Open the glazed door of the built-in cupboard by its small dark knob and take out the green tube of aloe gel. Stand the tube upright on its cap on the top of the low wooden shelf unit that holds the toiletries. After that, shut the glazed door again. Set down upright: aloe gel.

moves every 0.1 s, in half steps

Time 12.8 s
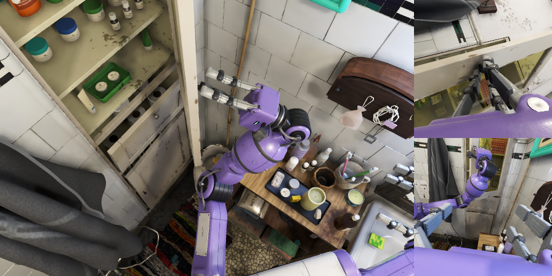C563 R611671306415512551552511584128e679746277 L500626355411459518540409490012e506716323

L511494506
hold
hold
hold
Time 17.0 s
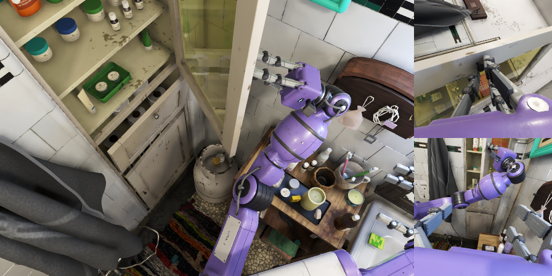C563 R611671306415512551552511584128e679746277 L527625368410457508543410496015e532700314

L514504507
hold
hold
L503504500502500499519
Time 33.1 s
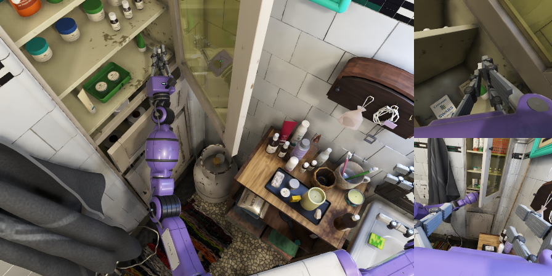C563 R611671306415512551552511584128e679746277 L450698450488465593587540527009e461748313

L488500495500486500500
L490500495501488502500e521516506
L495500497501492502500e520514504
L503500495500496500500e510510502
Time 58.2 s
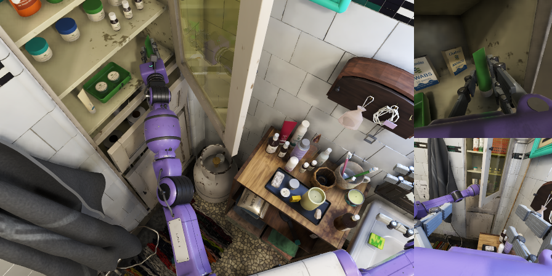C563 R611671306415512551552511584128e679746277 L441705460475509596596492526029e473716320

hold
hold
hold
L500496497
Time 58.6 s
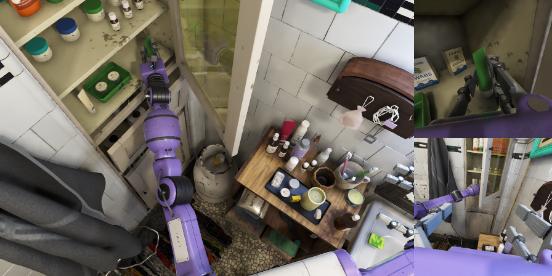C563 R611671306415512551552511584128e679746277 L441705460475509596596492525029e473717320

L502492493
L504488483
L508484472
L510484457
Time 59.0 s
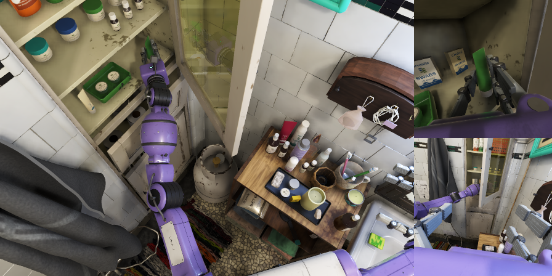C563 R611671306415512551552511585128e679746277 L442702455475509596596492526029e464723317

L515484442
L519488428
L523492419
L525500420503498500500e445550458
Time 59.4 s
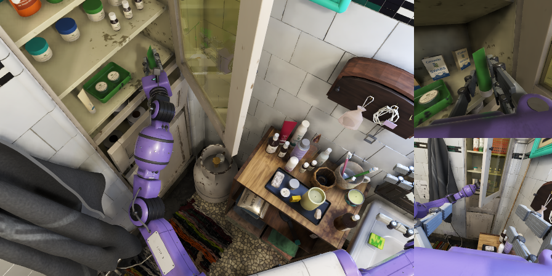C563 R611671306415512551552511585128e679746277 L446700439475508596596492526029e448734308

L531508423504496502500e459554462
L539520426508492503500
L548530427511490504500
L553540430517486504500
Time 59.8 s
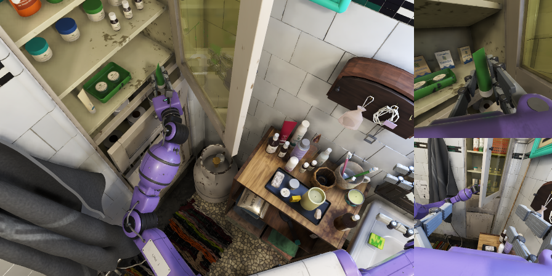C563 R611671306415512551552511585128e679746277 L454704424470502595595493530029e440746301

L556544430518484506500
L557548432518484506500
L557550432518488506500
L554558437514494504500
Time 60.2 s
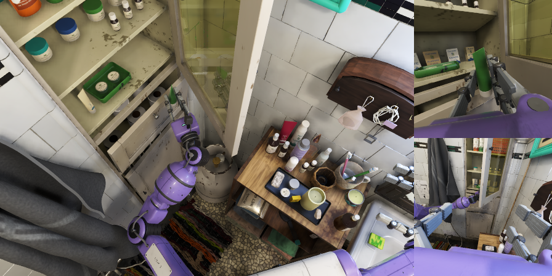C563 R611671306415512551552511585128e679746277 L467716407460487591592491539029e441761296

L551566443510500502500
L548572448504508502500
L546580452500516500500
L544582453497520500500
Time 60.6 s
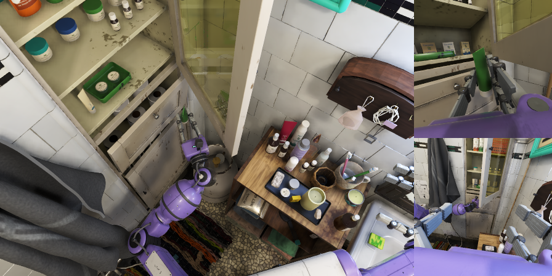C563 R611671306415512551552511585128e679746277 L477732396468485593595491531029e440773287

L543586455496520501500
L543586455496522501500
L543586455497522500500
L543586455496522498500
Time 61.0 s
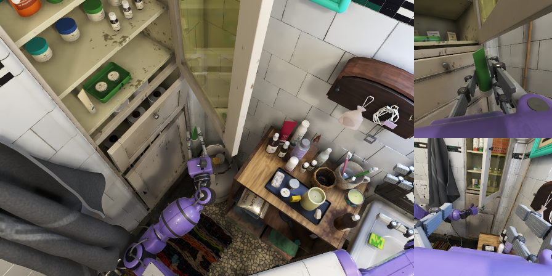C563 R611671306415512551552511585128e679746277 L487750385483487598598491516029e436782274

L546584455494522500500
L550576457496522501500
L557566459496522501500
L569550461493524501500
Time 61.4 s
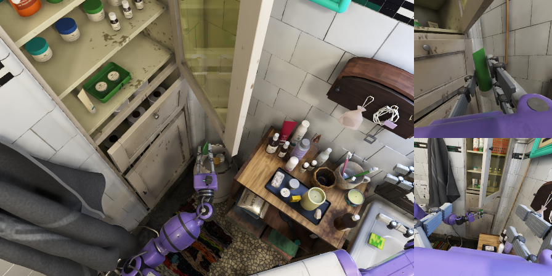C563 R611671306415512551552511585128e679746277 L498766376499491600600492500029e434788263

L580536464490526501500
L590524467489526502500
L597514468490528504500
L601510470490528504500
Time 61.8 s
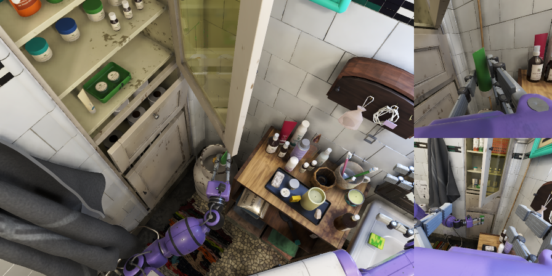C563 R611671306415512551552511584128e679746277 L518771368519499598598493481029e435788264

L601510470489528502500
L600510469489528502500
L595514473490526504500
L589520481491522502500
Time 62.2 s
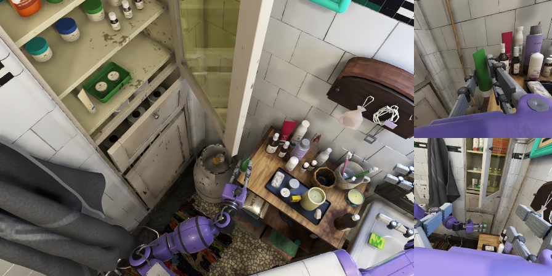C563 R611671306415512551552511584128e679746277 L540774362538506592593493463029e440788272

L580526489493516501500
L565530496496510501500
L551532504498506501500
L534524505
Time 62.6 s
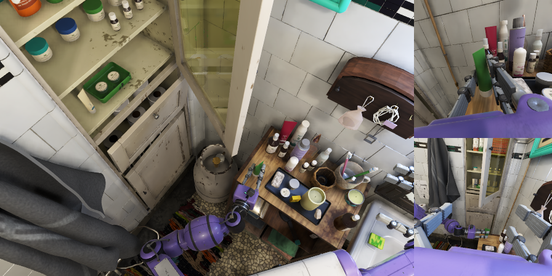C563 R611671306415512551552511584128e679746277 L553780362543509590590492457029e448792277

L520516504
L507508502
hold
hold
L500506500
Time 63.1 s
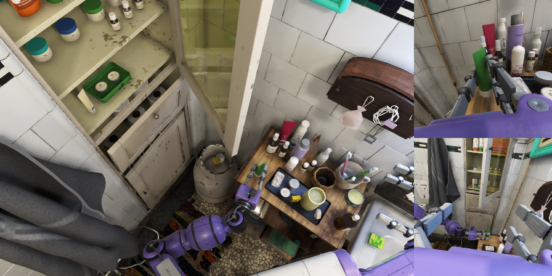C563 R611671306415512551552511584128e679746277 L555782362544509590590492457029e450793278

L500512500
L500520500
L500524500
L502522499
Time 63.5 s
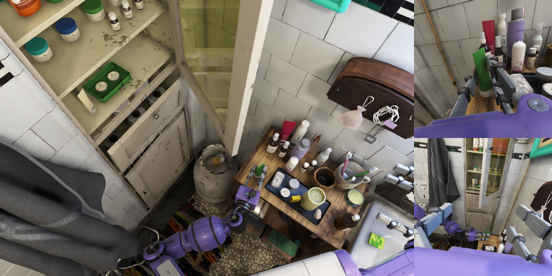C563 R611671306415512551552511584128e679746277 L555786362544509590590492457029e451795276

L502518499
L500514500
L500510500
hold
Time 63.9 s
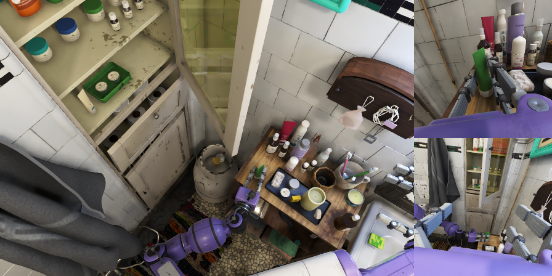C563 R611671306415512551552511584128e679746277 L555788362544509590590493457029e451797274

hold
L500502500499500498531
hold
hold
hold
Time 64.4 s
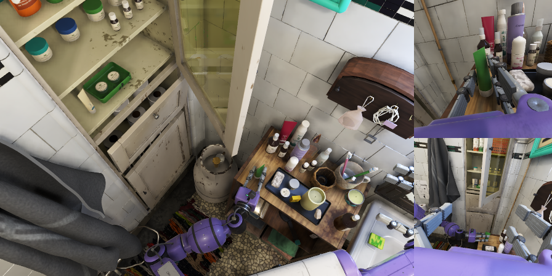C563 R611671306415512551552511584128e679746277 L555789362544509590590492457038e451797274

hold
hold
L497498497
L495496491
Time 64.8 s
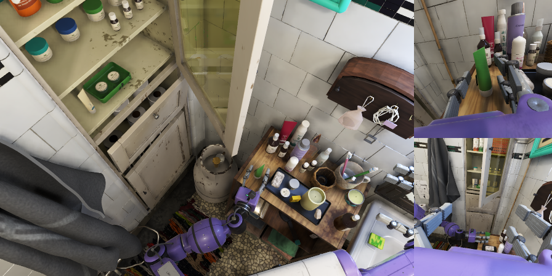C563 R611671306415512551552511584128e679746277 L555789362544509590590492457060e451797274

L489490481
L484484469
L483478459501498502489
L485474455503494503500
